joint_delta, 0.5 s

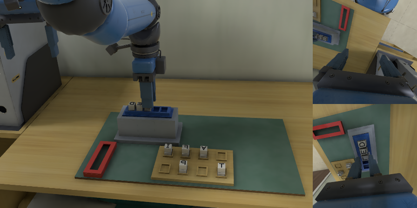R joints 14 22 58 0 -80 85, 543 -334 111, 0 0 -100, 99 -16 0, 25. L joints -33 30 72 0 -102 33, 527 -71 259, 0 0 -100, 0 100 0, 94. Torso joints 845. Camera -232 -375 518, 88 3 -48, 0 -100 -5

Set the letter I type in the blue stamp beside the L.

R571392641500467429500 L500501498500501500500
